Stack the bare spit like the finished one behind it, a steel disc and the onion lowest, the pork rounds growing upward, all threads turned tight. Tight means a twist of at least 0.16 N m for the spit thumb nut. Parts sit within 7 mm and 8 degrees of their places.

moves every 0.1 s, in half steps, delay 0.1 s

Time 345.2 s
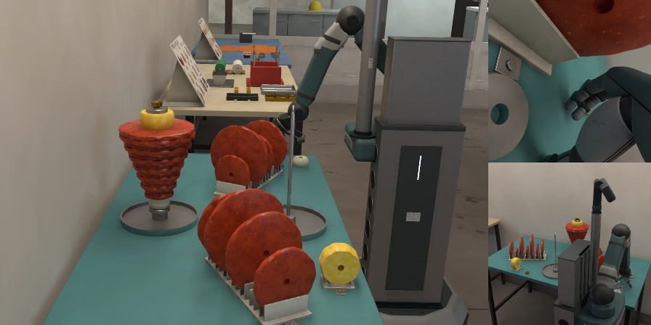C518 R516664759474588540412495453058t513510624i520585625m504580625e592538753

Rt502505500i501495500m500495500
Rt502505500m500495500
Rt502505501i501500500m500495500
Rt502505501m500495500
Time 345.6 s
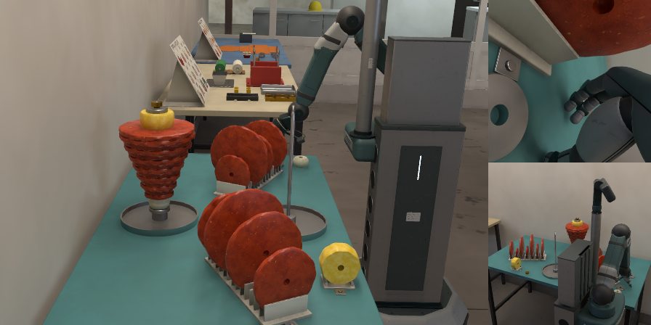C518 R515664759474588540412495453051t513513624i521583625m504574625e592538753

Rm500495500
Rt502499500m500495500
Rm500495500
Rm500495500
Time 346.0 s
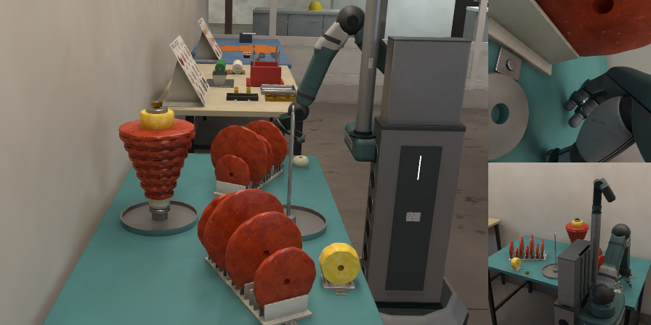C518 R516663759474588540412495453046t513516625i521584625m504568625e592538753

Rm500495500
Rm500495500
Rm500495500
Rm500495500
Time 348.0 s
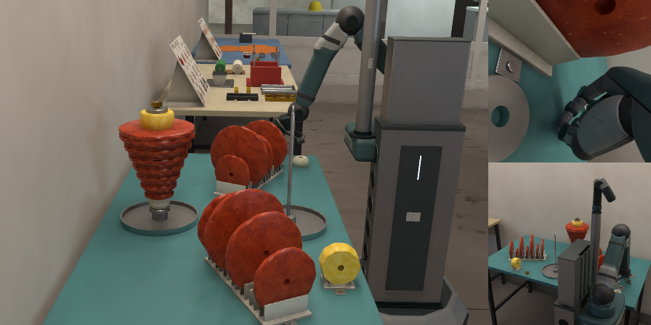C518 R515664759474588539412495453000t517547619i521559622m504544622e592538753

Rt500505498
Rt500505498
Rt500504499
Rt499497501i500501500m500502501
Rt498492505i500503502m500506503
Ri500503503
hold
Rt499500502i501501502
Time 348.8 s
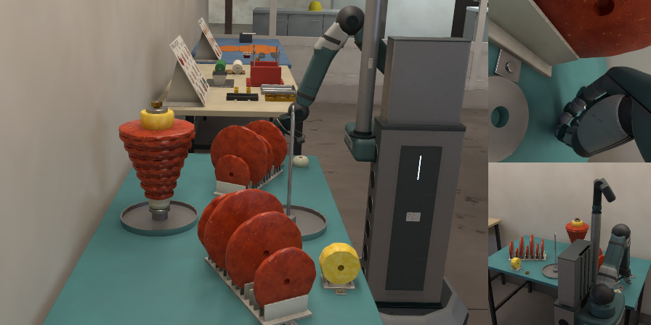C518 R516663759474588539412495453000t516542623i521558624m504548624e592538753

R499500503t499495501i501500501m500509501
R499490503i501501501
R501476502t500492500i500505501m500511500
R500466500t500494500m500506500
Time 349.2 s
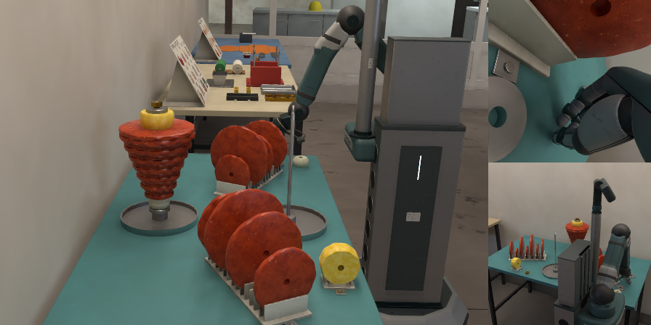C518 R515663759474588539412495453004t515538625i521558625m504556625e593537753

R500458500t500493500i500506500m500506500
R500450500
R496444501t500494500i500506500m500506500
R484454498501498502500
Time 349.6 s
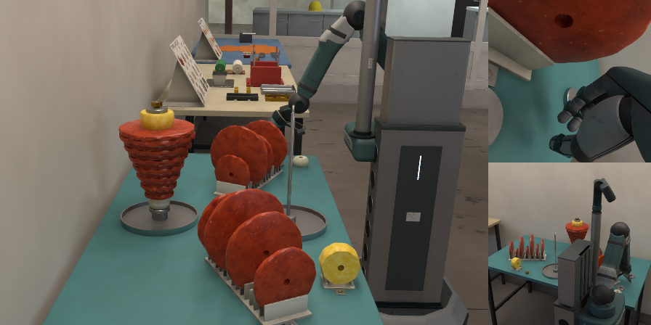C518 R515653759474588539412495453019t515530625i521564625m504564625e601531753

R472470497t500493500i500506500m500507500
R463484496503496501500i500505500
R462492494503496501500t500493500i500506500m500506500
R462496494503496501500t500494500i500506500m500506500
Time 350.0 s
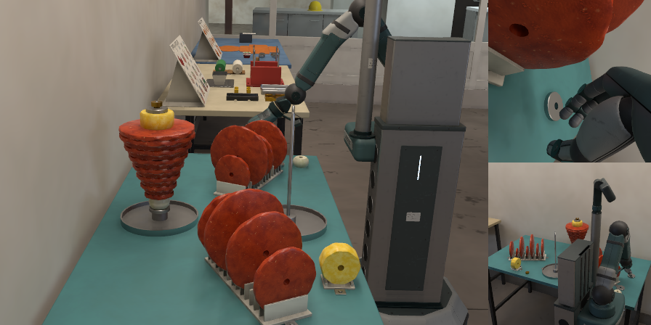C518 R511647758473588540413495451031t515524625i521570626m504570625e602531753

R462498494503496501500t500494500i500506500m500506500
R461498495t500493500i500506500m500506500
R462500494501496502500t500494500i500506500m500506500
R462498494502496503500t500493500i500506500m500507500
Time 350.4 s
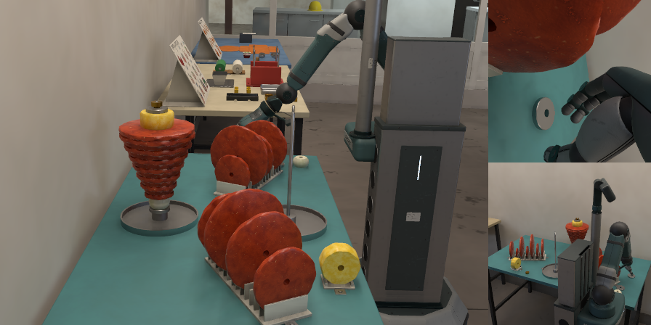C518 R503647757472587541414496449045t515517625i521577626m504577625e598534752

R462498494t500494500i500506500m500506500
R462496494501496502500t500493500i500507500m500507500
R462498494503496501500t501493500i500506500m500506500
R462500494504496502500t501493500i500507500m500507500
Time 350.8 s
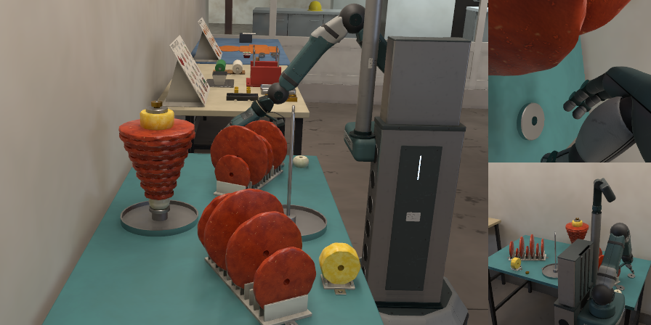C518 R494646756469586541415496447062t515509625i521586626m504586625e593537752

R465508494t500494500i500506500m500506500
R475522495501498502500m500504500
R486530497
R494520499
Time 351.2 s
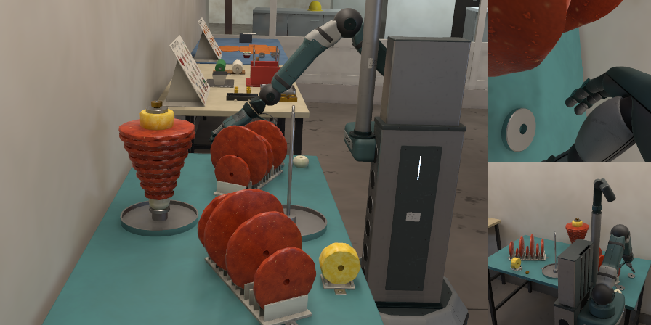C518 R487649755468585542417496445076t515502625i521592626m504592625e588542751

hold
R502500499
hold
R500508500
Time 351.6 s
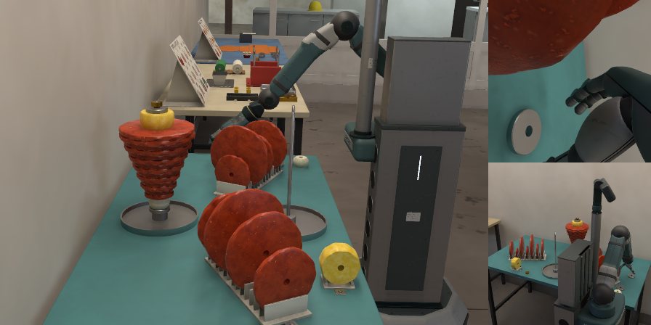C518 R487651755468585542417496445076t515501625i521593626m504592625e588542751

R501526502
R501546504i500501500
R499550503t501506500i500497500m500498500
R501544502t500504500m500495500
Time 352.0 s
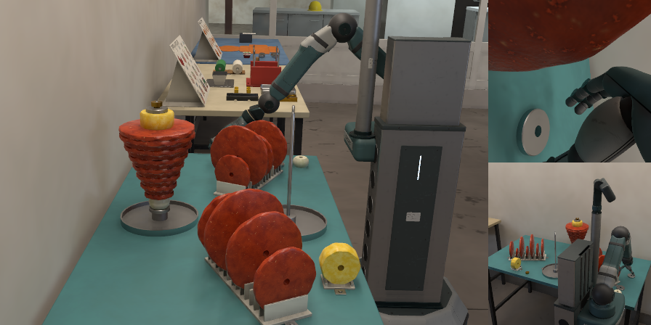C518 R487656756468585542416496445076t515501625i521593626m504592625e585545751

R500534500
R500526500i500501500m500499500
R500514500t500508500i500496500m500498500
Rt501500500i500501500m500499500
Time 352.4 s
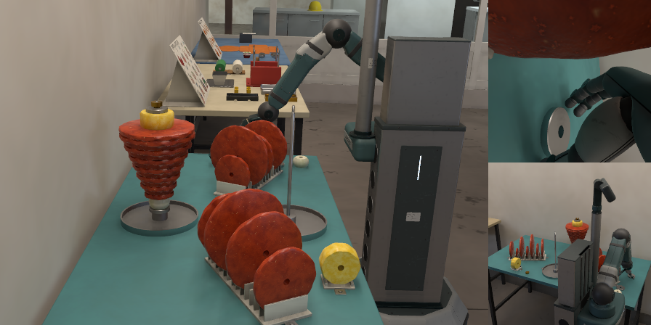C518 R487663756468585542416496445069t514505625i521590626m504588625e581549752

Rt502505500i500497500m500497500
Rt502510500i500492500m500496500
Rt502509500i500493500m500497500
Rt502506500m500499500
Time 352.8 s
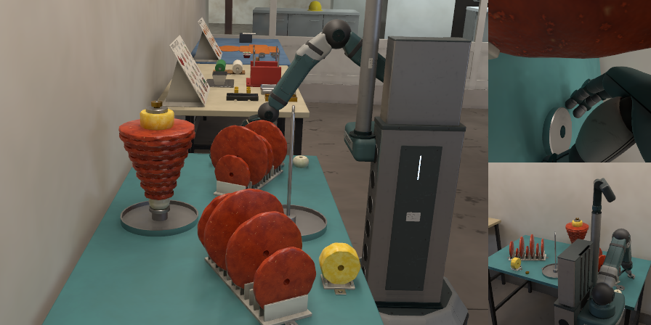C518 R487664756468585542416495445059t513512625i520586626m504585625e581549752

Rt502505500i500495500m500496500
Rt502507500i500494500m500495500
Rt502507499i501493499m500494499
Rt502508499i501493499m500495499
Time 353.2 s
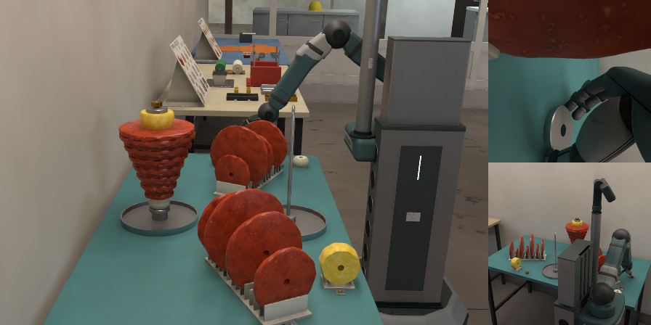C518 R487664756468585542416495445052t513515624i520584625m504579625e581549752

Rt502508499i501492499m500496499
hold
Rt502508499i500492500m500497500
Rt502512499i500490500m500496500
Rt503518497i500486499m500494499
hold
Rt503519497i500486499m500493499
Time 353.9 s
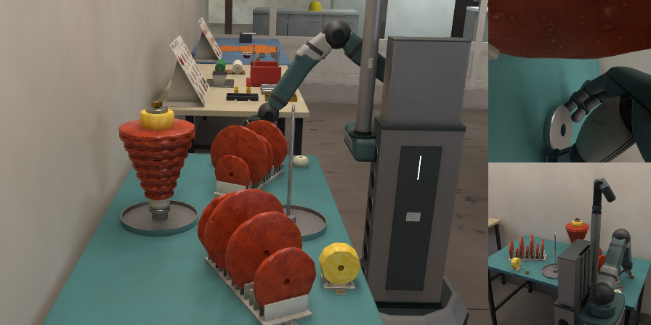C518 R487664756467585542416495445050t514515624i520583625m504578625e581549752

hold
hold
R504478502
R506448508
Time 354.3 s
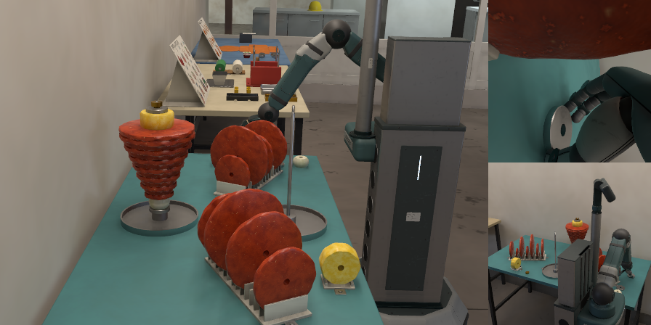C518 R487663756468585542416496445049t515516624i521582625m503577626e582548752

R517416532500506500500
R530404559500512500500
R541406580500516500500t500519497m501494498
R545412590500518500500
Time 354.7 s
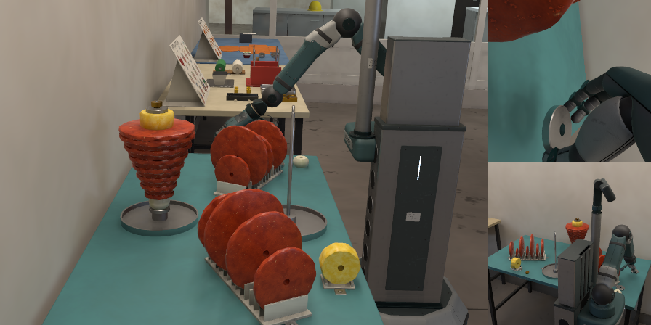C518 R491647763470585544414495450049t515515624i521582625m503577626e590540754

R547416596500518500500
R547416596500518500500
R548416598500520500500
R548416598500520500500
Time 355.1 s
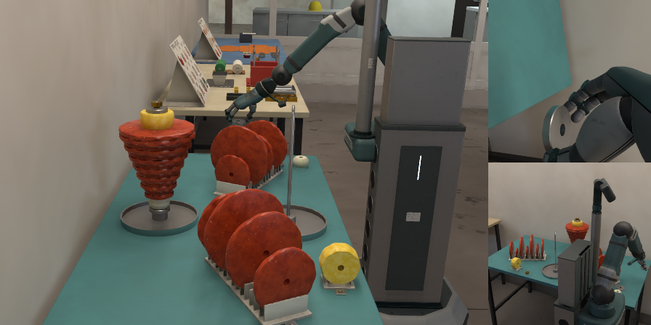C518 R502628784476585547407495463050t514515624i521582625m504577626e608528759

R546416599502520499500
R546416599502520499500
R548414600500522500500
R549414599500522500500
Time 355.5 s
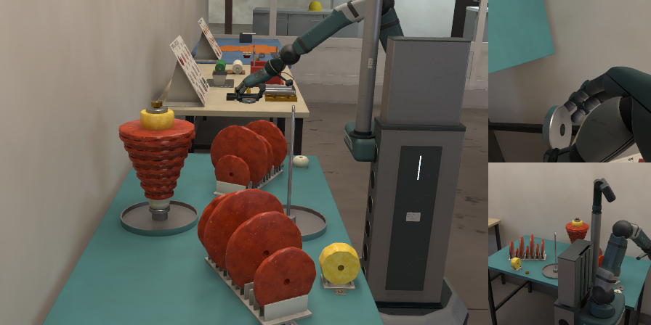C518 R512612803483585550403495476050t514515624i521582625m504577626e620523761

R549414599500522500500
R548416598502520499500
R546416599502520499500
R549416599500522500500
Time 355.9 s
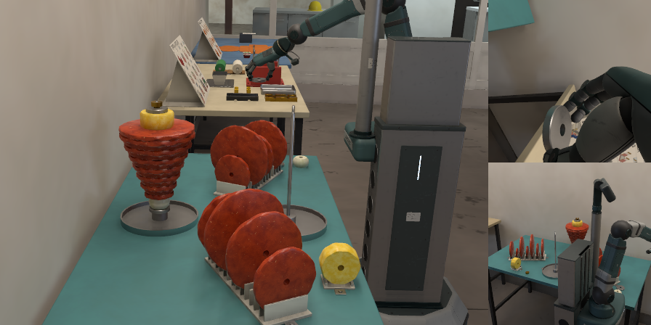C518 R521595822491585552401496490050t514515624i521582625m504577625e628521761

R549414599500522500500
R549416599500520500500
R548416598502520499500
R548422593501520502500
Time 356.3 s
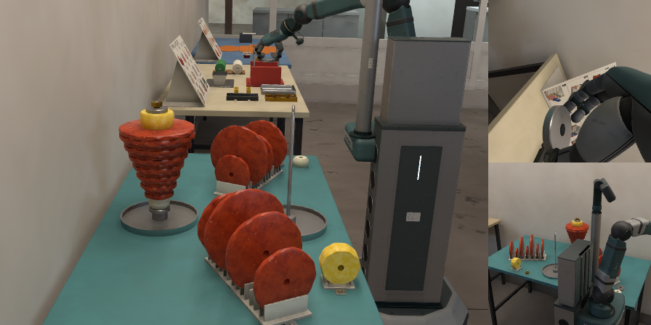C518 R531578841499585553400496505050t514515624i521582625m504577625e631520763

R538436575501516502500
R529454555502510499500
R515476531502506499500
R509490513
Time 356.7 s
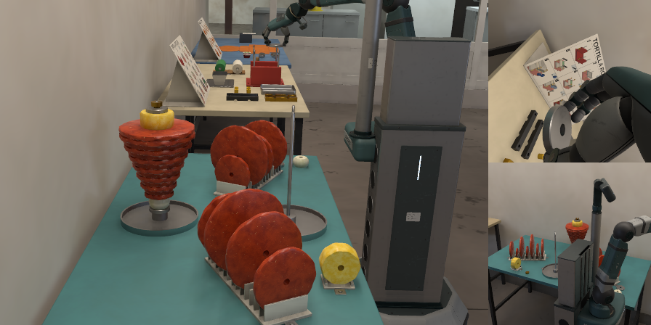C518 R537569852503585553401496513050t514515624i521582625m504577625e631521765

hold
hold
hold
B497500502
B490500505
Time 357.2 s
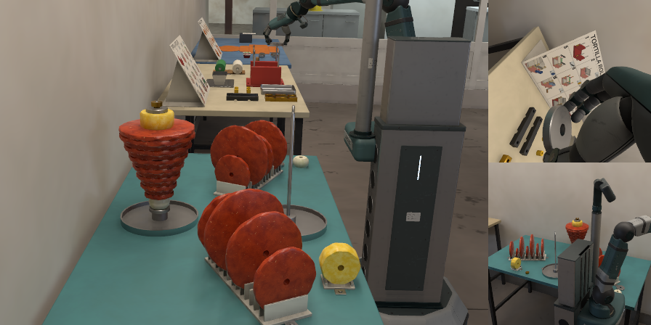C518 R537568853503585553401495514050t514515624i521582625m504577625e631521766

B483500508
Rt500519497m501493498 B475500511
B469500514
B462500517
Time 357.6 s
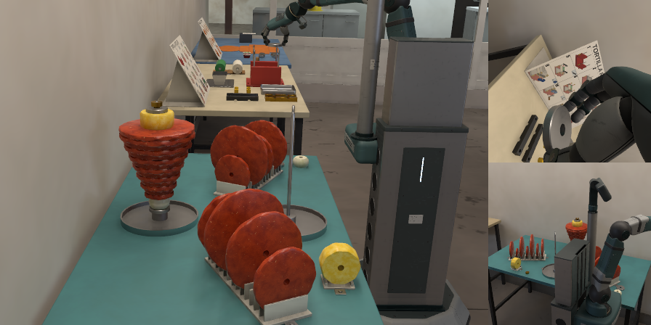C518 R534568844502585553401495511050t514515624i521582625m504577626e630521759

B456499521
R501498497 B449499525
R499498496 B444499527
B439499528
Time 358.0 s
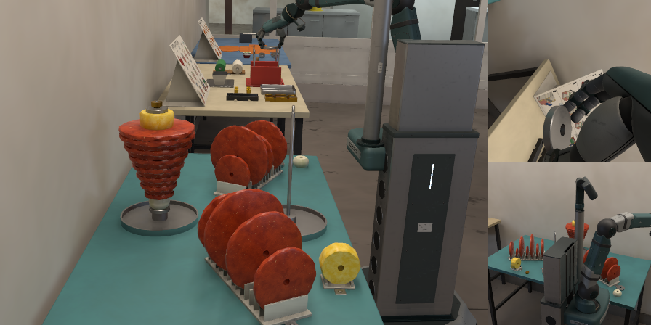C518 R528568820499585553400495505050t513515624i521582625m504578626e629521741

R502498499500500500500 B436498532
B432498535
R501498497 B428498535
B425498536
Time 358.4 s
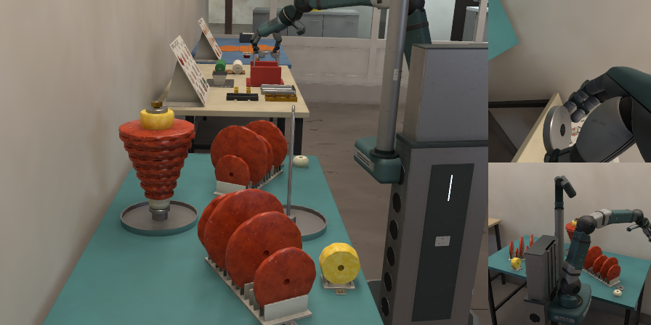C518 R522568783494585553400496496050t513515624i521582625m504578626e630521713

Rt502519497i498486498 B424497538
B423497539
B423497537
B423497536
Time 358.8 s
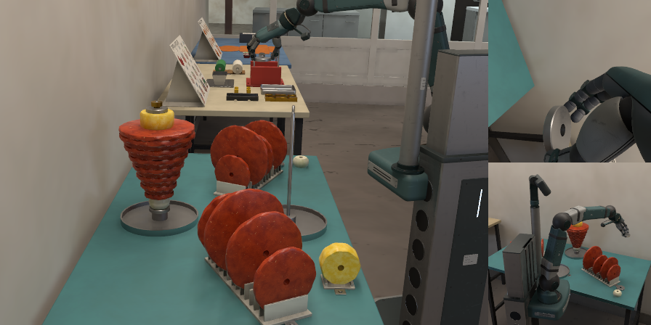C518 R520568733488585552401496484050t513515624i521582625m504577625e635521672

B424497537
B426497536
B429498534
B432498532
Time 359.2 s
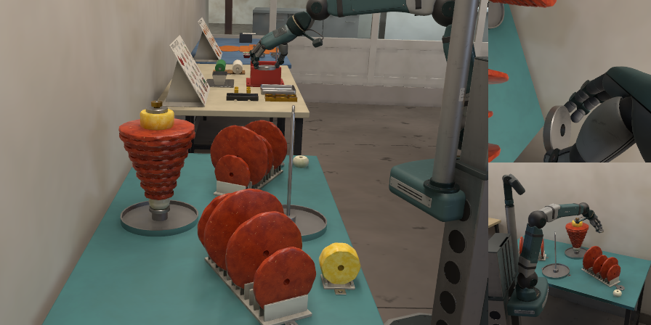C518 R522568693483585550403496475050t513515624i520582625m504577625e641521648

B435498531
B439498531
B445498527
B451499524
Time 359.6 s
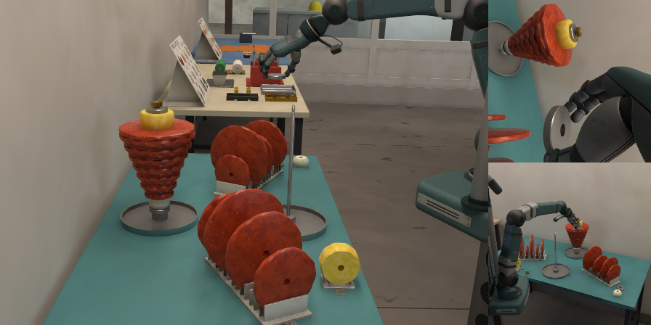C518 R527568655479585549406496466050t513515624i520582625m504577625e651521621

B456499520
B462499517
R501498502 B469499516
B476499511
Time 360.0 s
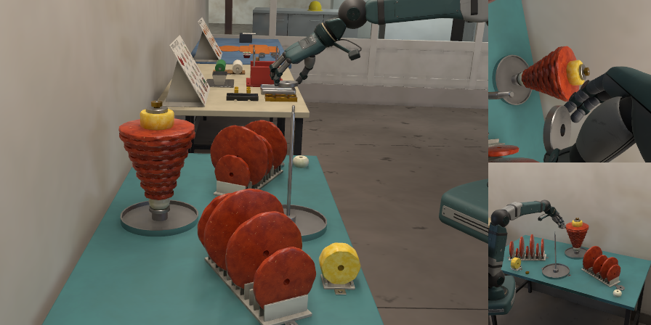C518 R533568629476585547408495461050t513515624i520582625m504577625e659521603

B483499507
B491499504
hold
hold
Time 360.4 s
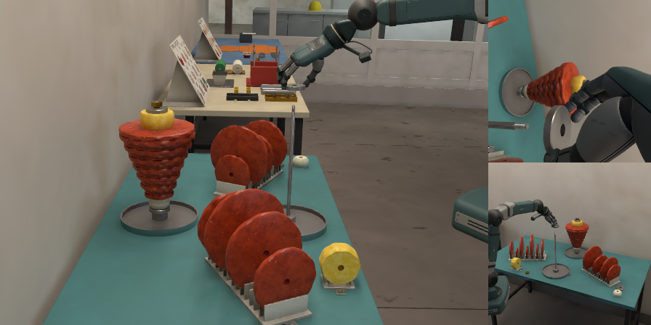C518 R537568619475585547409496459050t513515624i520582625m504577625e662521596

hold
hold
hold
hold
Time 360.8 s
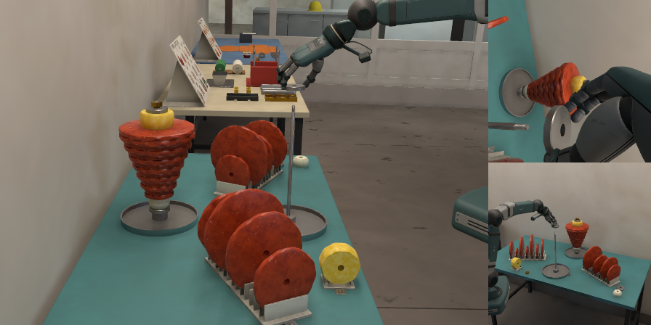C518 R536568619475585547409496458050t513515624i520582625m504577625e662521596

hold
Rt503519497m501492497
hold
hold
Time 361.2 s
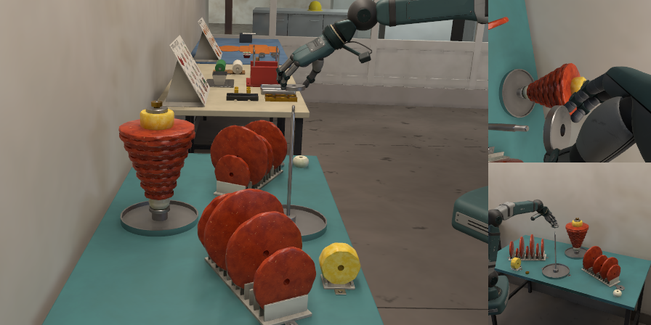C518 R536568619474585547409496458050t514515624i520582625m504577625e662521596

R500514500 B500500500
R500530500
R502538499
R502532499t500519497i499487499
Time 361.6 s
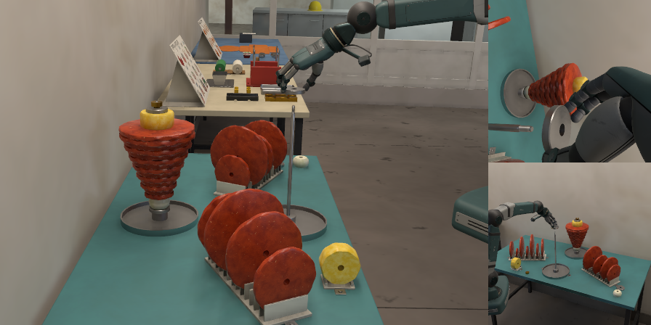C518 R536571619474585547409496458050t515515624i520582625m504577625e662521596

R502518499
hold
hold
hold
